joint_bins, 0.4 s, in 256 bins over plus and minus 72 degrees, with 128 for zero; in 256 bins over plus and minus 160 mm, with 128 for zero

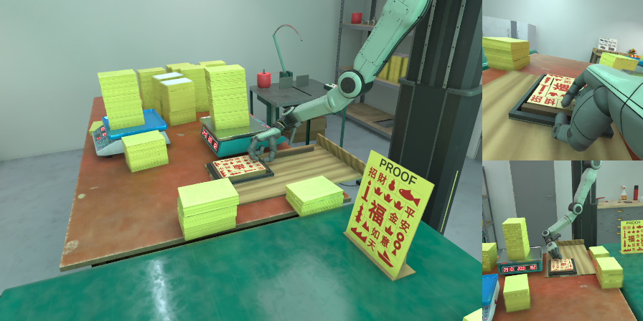R joints 80 21 42 68 -73 -80, 377 -405 811, 46 36 -81, 87 -37 33, 6, tips 22 38 129, 24 74 131, 8 53 80, -14 50 71. Torso joints 789. Base. Camera 1111 614 1439, -48 -76 -44, -83 55 -4

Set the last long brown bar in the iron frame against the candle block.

128 124 141 126 125 136 11 128 129 127 128 127 127 128 128 133 128 127 133 128 128 128 128
